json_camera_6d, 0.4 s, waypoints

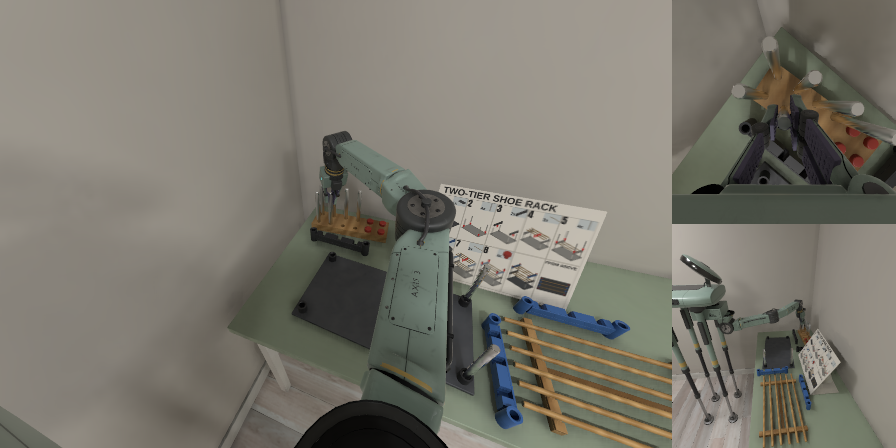R -22 -99 852, -11 52 85, 95 -20 25, 15. Base. Camera 624, 0 -77 -64
{"arm": {"position": [-0.022, -0.099, 0.852], "rotation": [-0.300, -0.831, 0.468, 0.947, -0.203, 0.247], "gripper": 0.015}, "base": [0.000, 0.000, 0.000]}

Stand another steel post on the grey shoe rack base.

{"arm": {"position": [-0.020, -0.124, 0.790], "rotation": [-0.335, -0.824, 0.457, 0.934, -0.227, 0.276], "gripper": 0.000}, "base": [0.000, 0.000, 0.000]}
